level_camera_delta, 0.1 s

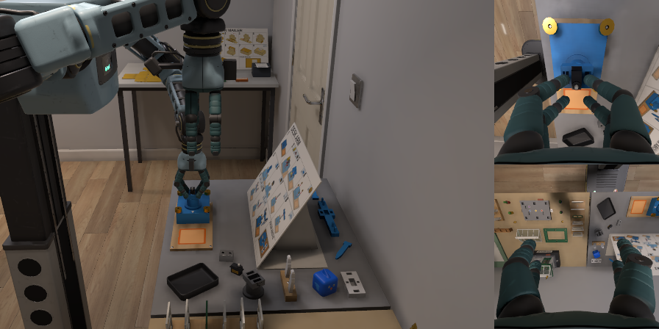R -67 280 714, 0 100 0, -7 0 100, 112, tips 19 -66 131, 19 66 131, -19 66 131, -19 -66 131. L -153 663 1198, -2 100 0, 100 2 8, 19, tips 19 18 131, 19 -18 131, -19 -19 131, -19 19 131. Base. Camera 1572, 1 43 90, 100 -2 0

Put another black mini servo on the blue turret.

R500500500500500500500t500500500i500500500m500500500r500500500 L500501500500500500507t499504501i500497501m500500500r500500500 B500500500
